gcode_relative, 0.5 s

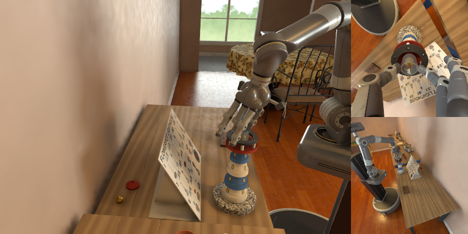R 324 380 332, 17 -4 -98, 26 97 1, 40, tips 0 -33 175, 30 95 176, 0 30 178, -30 95 177. Base. Camera 72 1185 759, 50 -75 -43, -83 -56 1

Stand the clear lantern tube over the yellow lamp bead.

G91 G1 X-0.2 Y0.3 Z-7.2 A0.0 B0.0 C0.0 S24.6
